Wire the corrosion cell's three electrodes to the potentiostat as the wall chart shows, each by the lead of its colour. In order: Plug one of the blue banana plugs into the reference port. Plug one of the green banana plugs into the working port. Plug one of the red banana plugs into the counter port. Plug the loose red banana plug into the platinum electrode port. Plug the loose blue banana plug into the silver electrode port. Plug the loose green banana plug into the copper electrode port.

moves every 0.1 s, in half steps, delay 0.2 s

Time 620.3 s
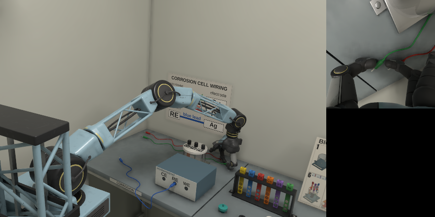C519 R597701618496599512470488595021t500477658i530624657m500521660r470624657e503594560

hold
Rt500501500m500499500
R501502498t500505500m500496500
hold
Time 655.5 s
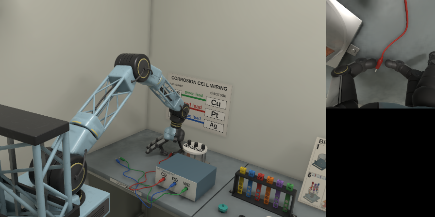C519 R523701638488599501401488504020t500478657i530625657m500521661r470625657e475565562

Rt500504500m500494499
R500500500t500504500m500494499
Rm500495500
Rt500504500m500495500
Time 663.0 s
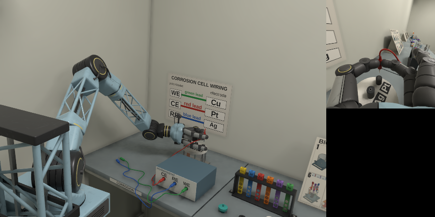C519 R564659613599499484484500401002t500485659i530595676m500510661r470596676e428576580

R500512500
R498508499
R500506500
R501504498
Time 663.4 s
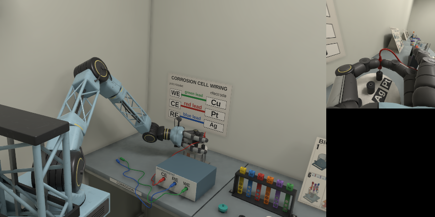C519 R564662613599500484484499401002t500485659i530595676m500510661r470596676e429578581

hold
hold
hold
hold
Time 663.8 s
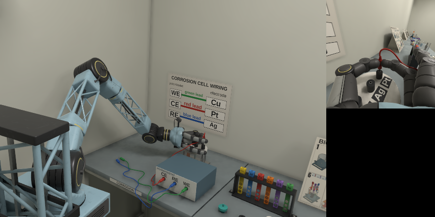C519 R564663613599500484484499401002t500485659i530595676m500510661r470596676e429578581

hold
R502504501501500503500
R502508501
R500510500501498503500
R500512500500498504500
R500510500500500504500
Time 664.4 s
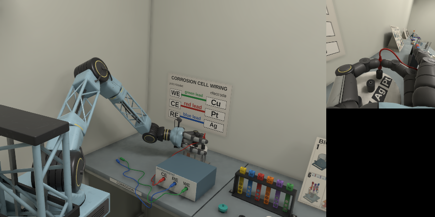C519 R564664613599501484484500401002t500485659i530595676m500510661r470596676e429578581

R500512500
R500514500
R500516500
R500518500
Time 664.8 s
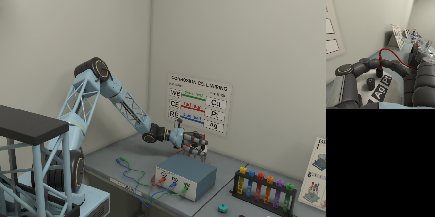C519 R564665613599503485485500401002t500485659i530595676m500510661r470596676e430577581

R500520500
hold
R500514500
hold
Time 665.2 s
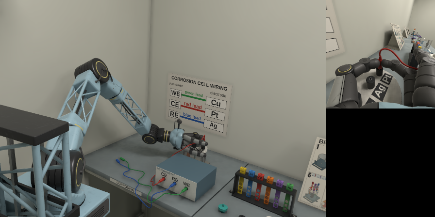C519 R564666613599503485485500401002t500485659i530595676m500510661r470596676e430579582

hold
R500508500
R500502500
R500500500t500514490i500507497m500477483r500507497
Rt500502497i500520489m500495494r500520489
Rt500493500i500523486m500508498r500522487
Rt500491500i500521485m500511499r500522484
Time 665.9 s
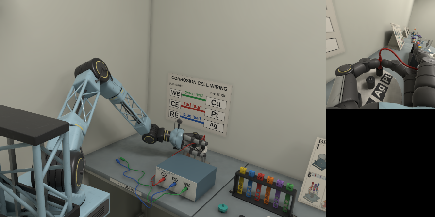C519 R564666613599504485485499401002t500485659i530597675m500510661r470597675e430578581

Rt500491501i500513490m500512501r500512490
Rt500495500m500506501r500507494
Rt500499499m500501500
Rm500499500
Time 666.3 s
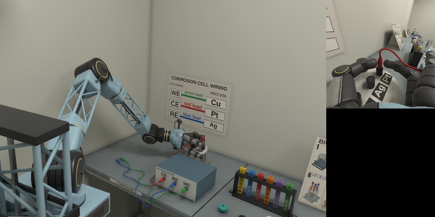C519 R564666613599504485485499401018t500478658i530622659m500520660r470622659e430578581

hold
hold
R487498502t500500501
R471494507
R448488517
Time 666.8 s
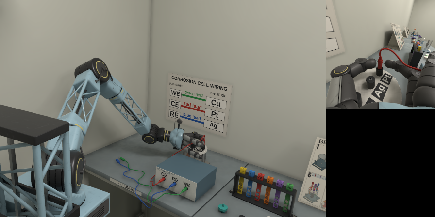C519 R564666613599504485485499401021t500477657i530625657m500521660r470625657e430578581

R429486528t500498500m500502500e477474488
R409484538t500495500m500506500e488462480
R399482541t500491500m500509500e499460477
R392482537503502504500t500489501m500511500e494460477
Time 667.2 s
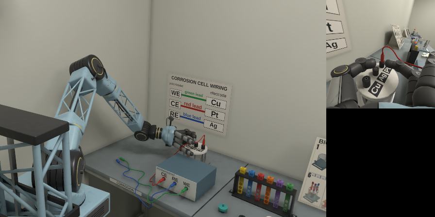C519 R551664618599504485485499401022t500476658i530625657m500522660r470625657e425574580

R391482530506506510500t500488503m500511503e492456473
R394484516513512523500t500488509m500511509e497444462
R400488505520516535500t500489512m500512514
R407490496523520542500t500488515m500511515
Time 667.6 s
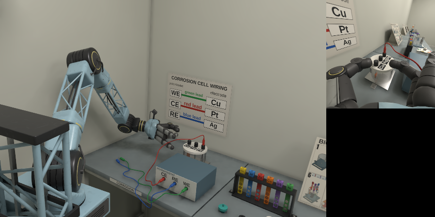C519 R525660625597513481481502402050t500463661i530625657m500536664r470624657e423562572

R411494489524522544500t500488510m500510509
R415498482524522544500m500506504
R415500477524520544500
R418504472524520544500t500499500
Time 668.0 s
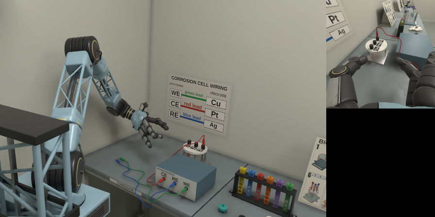C519 R508659623587541474467510406076t500450675i530625657m500549678r470624657e425551563

R418508467523522546500
R420512467525522547500
R420516467525520547500
R423520466523520546500
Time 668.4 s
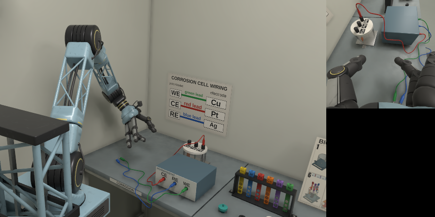C519 R487662616563573473448513415080t500447676i530625657m500550678r470624657e430536547

R424524464523522546500
R425528467525522547500
R426532469526520545500
R428540473526520545500
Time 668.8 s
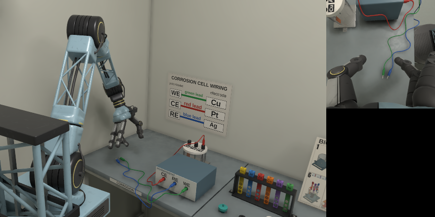C519 R469667609532593481433508426080t500447676i530625657m500550678r470624657e436528535

R432550479523520546500
R441558487519516537500
R454560493514510525500
R470552500
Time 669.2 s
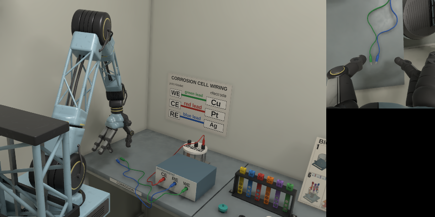C519 R456676605505600493423499436080t500447676i530625657m500550678r470624657e442525529

R488538501503502506500
R497522501
R500508500
hold
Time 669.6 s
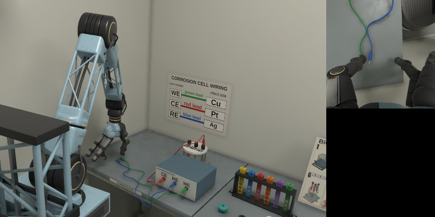C519 R450686605497600498422496438080t500447676i530625657m500550678r470624657e446527532

hold
R499510497
R499520497
R498534499497502501500
R498542499
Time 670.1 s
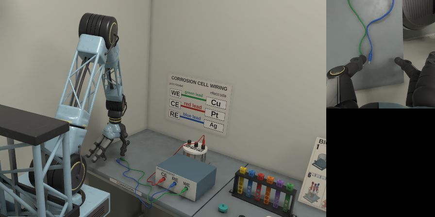C519 R450688605496600498422496438080t500447676i530625657m500550678r470624657e447529534

R500536500
R501524498e495510518
R501512498e493504510
R498506499e497502505
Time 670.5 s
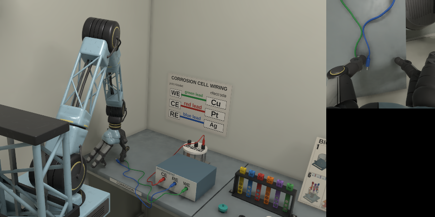C519 R450695605496600497421495439080t500447676i530625657m500550678r470624657e448532540

R495504497
R491504495
R482504491
R476504485t500502500
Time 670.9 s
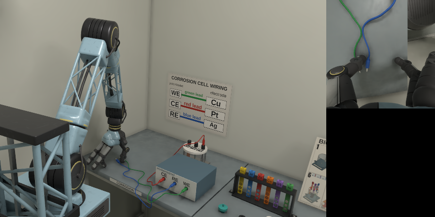C519 R449696604497600497421496439080t500447676i530625657m500550678r470624657e447532540

R467504480t500503500
R462504477
R466504479t500504500
R473502483t500504500
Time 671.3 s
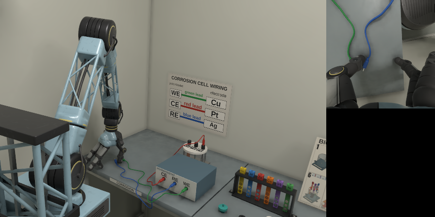C519 R445696602497600498421496439082t500445676i530625657m500550678r470624657e444531539

R483502489t500505500
R491502495
hold
R496504498t500504501
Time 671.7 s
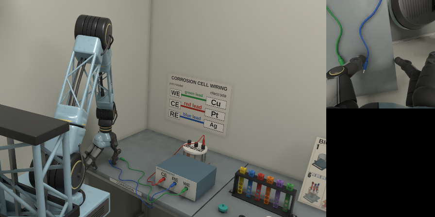C519 R439696599497600498421496439080t500446676i530625657m500550678r470624657e441530538

hold
hold
R498500499
R500496500m500498500
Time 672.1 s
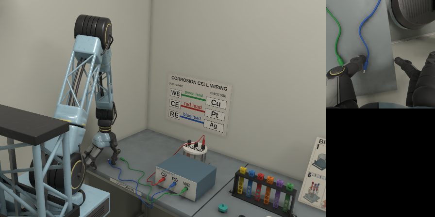C519 R439696599497600498421496439080t500447676i530625657m500550678r470624657e441529537

R503488504498502504500t500505498m500495498
R506480510498506504500t500507493m500491493
R510478519497514505500t500509488m500489488
R514484525496520507500t500510484m500490485
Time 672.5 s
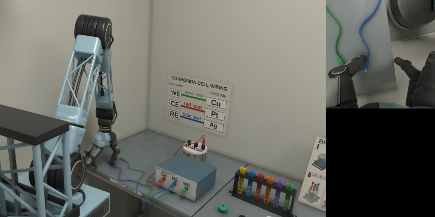C519 R439695599496600497421495439075t500451676i530625657m500548677r470624657e442529537

R518492530494522506500t500510487m500490489
R519498528494520506500t500508492m500490494
R515504526496516507500m500490498
R512508520498512504500t500503499m500494499
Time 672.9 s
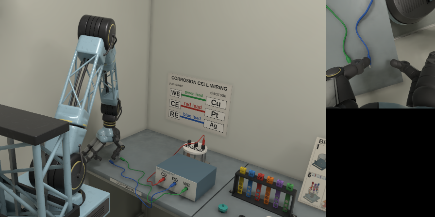C519 R442691604492600495414490450048t500463662i530625657m500534662r470624657e445530537

R508510511499508502500t500502501m500494500
R502508505t500505502m500495500
R502506501t500507501
Rt500505500m500497500
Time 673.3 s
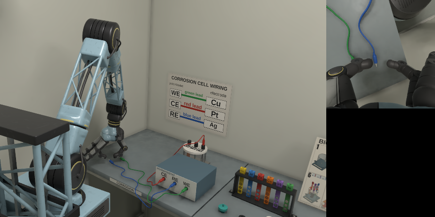C519 R444693608488599494410487459033t500468657i530625657m500525660r470624657e448533541

Rt500504500
Rt500503500
Rt500500499m500498499
Rt500503498i500497502m500493497r500497502
Rt500502500i500500499m500501500r500500499
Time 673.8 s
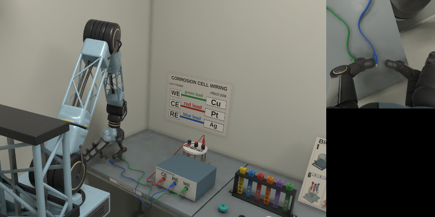C519 R444694608488599494410487459022t500475658i530625657m500521660r470624657e448534541

R504502502500502500500i500501499m500502501r500501499
R506504506500506500500
R509508509503512499500
R509512509503518499500
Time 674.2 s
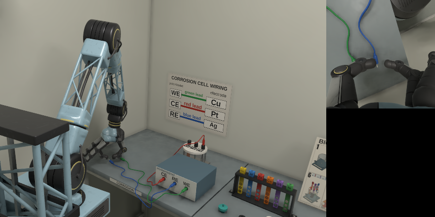C519 R445694609488599494409487461020t500477658i530625656m500520660r470625657e449534542

R507518504501518498500
R505524503500516500500
R502526501
R502522501
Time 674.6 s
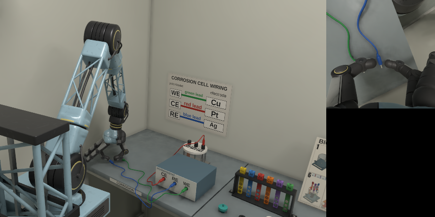C519 R446697610488599496405488471020t500477658i530625657m500520660r470625657e448535543

R500512500e494504508
R500504500
hold
hold
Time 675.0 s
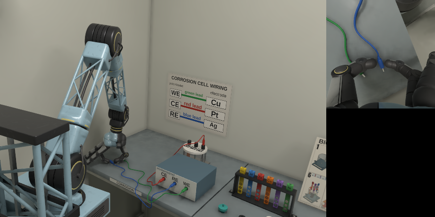C519 R447701610488599497404487473019t500478658i530625657m500520660r470625657e449537546

hold
R499500497
R500500496t500501500m500498500
Rt500504500m500495500
Rm500495500
Rt500504500m500495500
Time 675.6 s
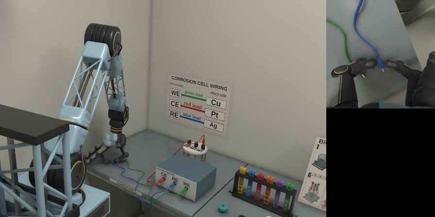C519 R446701610488599497404488473019t500478658i530625657m500520660r470625657e448537546

R500498500t500503500m500495500
Rt500503500m500495500
Rt500504500m500495500
Rt500502498i500499501m500495497r500499501
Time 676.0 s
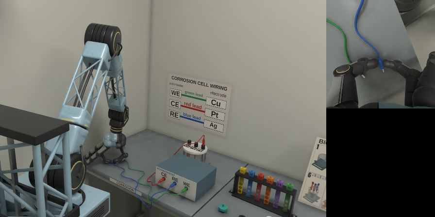C519 R447701610488599497404487473009t500482658i530625657m500514660r470625657e448537546

Ri500497503r500497503
Rt500503498i500496503m500494496r500495504
Rm500494498
Rt500504499i500497502m500494498
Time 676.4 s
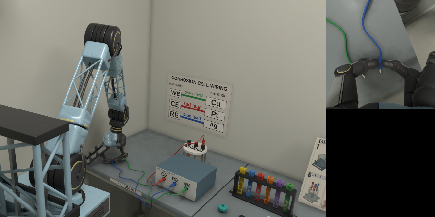C519 R447700610488599497404487473005t500483657i530624657m500511660r470624658e448537546

Rt500505498i500495504m500493497r500496503
R500500500i500495504m500492496r500496503
R503488499t500506497i500495504r500495504
R507472499m500490495
